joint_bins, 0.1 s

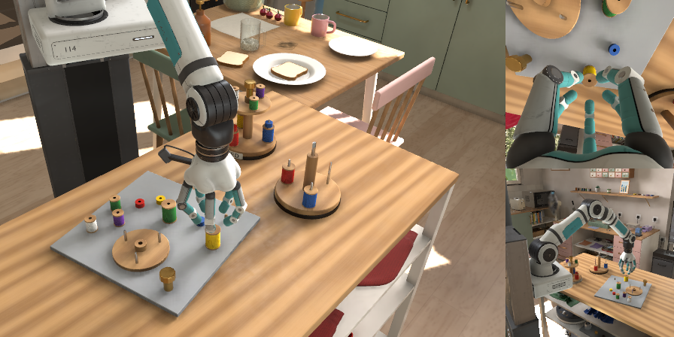R joints -7 53 77 1 49 -71, 695 81 93, 0 1 -100, 22 98 1, 45, tips 0 -30 146, 28 -9 146, 18 24 146, -18 25 147, -29 -10 146. Torso joints 724. Base. Camera 1370 -234 754, -69 41 -59, 48 88 5

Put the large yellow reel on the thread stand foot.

128 129 127 128 128 128 73 128 128 128 128 128 128 128 128 128 128 128 128 128 128 128 128 128 128 128
